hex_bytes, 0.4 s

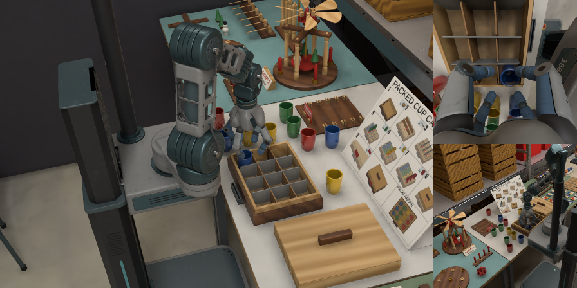R 21 1036 1265, -1 100 2, -86 -2 50, 64, tips 0 -41 157, 41 0 157, 0 41 157, -41 0 158. Base. Camera 1142, -5 63 78, 100 7 0

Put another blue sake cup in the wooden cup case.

4CD57673E8158007FF99D800800800800800800800800800800800800800800800
